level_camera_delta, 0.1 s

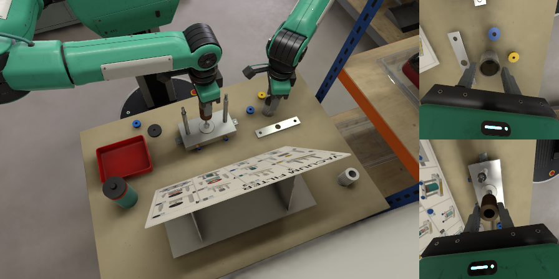R -30 595 409, -1 100 -1, -34 0 94, 35. L 177 673 482, 0 100 -1, 0 1 100, 52. Base. Camera 745, -3 89 45, 100 3 0

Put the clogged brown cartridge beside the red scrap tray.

R500460496500503500491 L499461492500498500500 B500500500
